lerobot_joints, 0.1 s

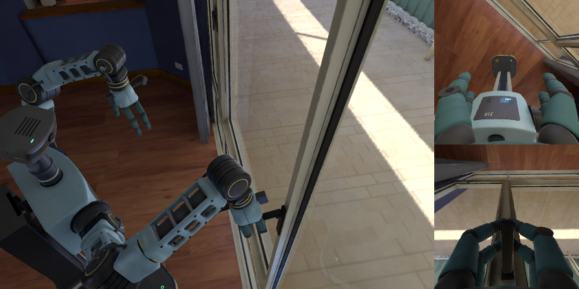R joints 17 131 -1 77 -60 99 113, 362 -563 1362, 23 -17 -96, 60 80 0, 0, tips 19 -5 127, 19 6 128, -19 6 128, -19 -5 127. L joints 160 -5 -118 58 -16 107 -34, 348 -46 1400, 0 0 -100, 0 -100 0, 112, tips 19 66 131, 19 -66 131, -19 -66 131, -19 66 131. Torso joints 768. Camera 90 -748 2015, 45 50 -74, 71 -70 -5
{"right_j1.pos": 17.1, "right_j2.pos": 130.7, "right_j3.pos": -0.7, "right_j4.pos": 77.0, "right_j5.pos": -60.5, "right_j6.pos": 99.3, "right_j7.pos": 113.4, "right_grip.pos": 0, "right_thumb_x.pos": 18.6, "right_thumb_y.pos": -4.9, "right_thumb_z.pos": 126.7, "right_index_x.pos": 18.6, "right_index_y.pos": 6.2, "right_index_z.pos": 127.5, "right_middle_x.pos": -18.6, "right_middle_y.pos": 6.4, "right_middle_z.pos": 128.0, "right_ring_x.pos": -18.6, "right_ring_y.pos": -4.7, "right_ring_z.pos": 127.3, "left_j1.pos": 160.0, "left_j2.pos": -4.6, "left_j3.pos": -118.4, "left_j4.pos": 58.3, "left_j5.pos": -16.2, "left_j6.pos": 107.2, "left_j7.pos": -34.4, "left_grip.pos": 100, "left_thumb_x.pos": 18.6, "left_thumb_y.pos": 66.1, "left_thumb_z.pos": 131.0, "left_index_x.pos": 18.6, "left_index_y.pos": -66.1, "left_index_z.pos": 131.0, "left_middle_x.pos": -18.6, "left_middle_y.pos": -66.1, "left_middle_z.pos": 131.0, "left_ring_x.pos": -18.6, "left_ring_y.pos": 66.1, "left_ring_z.pos": 131.0, "t1.pos": 768.2}

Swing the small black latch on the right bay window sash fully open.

{"right_j1.pos": 17.1, "right_j2.pos": 131.6, "right_j3.pos": 0.2, "right_j4.pos": 76.2, "right_j5.pos": -59.8, "right_j6.pos": 100.5, "right_j7.pos": 113.1, "right_grip.pos": 0, "right_thumb_x.pos": 18.6, "right_thumb_y.pos": 6.7, "right_thumb_z.pos": 120.2, "right_index_x.pos": 18.6, "right_index_y.pos": -15.7, "right_index_z.pos": 114.6, "right_middle_x.pos": -18.6, "right_middle_y.pos": -15.6, "right_middle_z.pos": 114.1, "right_ring_x.pos": -18.6, "right_ring_y.pos": 15.3, "right_ring_z.pos": 114.3, "left_j1.pos": 160.5, "left_j2.pos": -3.7, "left_j3.pos": -118.4, "left_j4.pos": 59.7, "left_j5.pos": -16.1, "left_j6.pos": 106.6, "left_j7.pos": -34.2, "left_grip.pos": 100, "left_thumb_x.pos": 18.6, "left_thumb_y.pos": 66.1, "left_thumb_z.pos": 131.0, "left_index_x.pos": 18.6, "left_index_y.pos": -66.1, "left_index_z.pos": 131.0, "left_middle_x.pos": -18.6, "left_middle_y.pos": -66.1, "left_middle_z.pos": 131.0, "left_ring_x.pos": -18.6, "left_ring_y.pos": 66.1, "left_ring_z.pos": 131.0, "t1.pos": 768.9}
